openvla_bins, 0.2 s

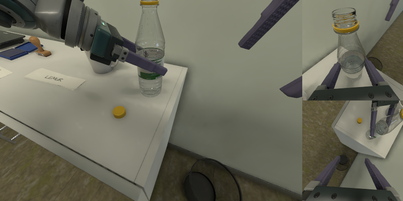R 144 -51 134, -26 57 78, -3 -81 58, 80. L 9 -92 273, 78 16 61, 36 68 -64, 62. Camera 231, 0 -68 -73

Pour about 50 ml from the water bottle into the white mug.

128 128 128 128 128 128 255 128 131 131 128 128 128 172
